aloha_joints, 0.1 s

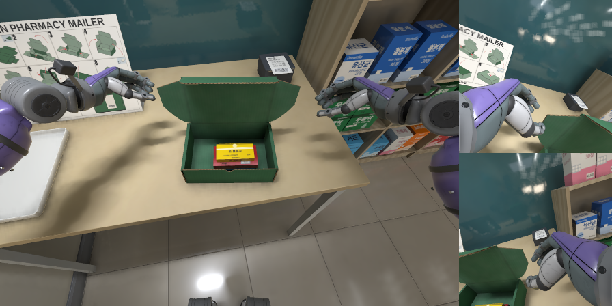R joints 28 44 2 114 66 -57 44, 509 -223 200, 17 74 -65, 98 -21 2, 32, tips 15 23 125, 21 70 126, 4 70 126, -12 71 122. L joints 50 62 -36 104 69 -30 65, 562 208 199, 23 -80 -56, -96 -29 3, 31, tips 15 -24 125, 21 -70 125, 4 -70 125, -12 -71 122. Torso joints 465. Base. Head 0 56. Camera 141 0 541, 56 0 -83, 0 -100 0
[0.874, 1.077, -0.625, 1.822, 1.206, -0.519, 1.126, 0.32, 0.015, -0.024, 0.125, 0.021, -0.070, 0.125, 0.004, -0.070, 0.125, -0.012, -0.071, 0.122, 0.486, 0.771, 0.035, 1.987, 1.150, -0.987, 0.765, 0.33, 0.015, 0.023, 0.125, 0.021, 0.070, 0.126, 0.004, 0.070, 0.126, -0.012, 0.071, 0.122, 0.465, 0.000, 0.000, 0.000, 0.003, 0.979]

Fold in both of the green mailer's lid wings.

[0.876, 1.075, -0.627, 1.818, 1.210, -0.519, 1.122, 0.32, 0.015, -0.024, 0.125, 0.021, -0.070, 0.125, 0.004, -0.070, 0.126, -0.012, -0.071, 0.122, 0.576, 0.675, -0.022, 1.852, 1.119, -0.938, 0.805, 0.33, 0.015, 0.024, 0.125, 0.021, 0.070, 0.126, 0.004, 0.070, 0.126, -0.012, 0.071, 0.122, 0.465, 0.000, 0.000, 0.000, 0.004, 0.978]
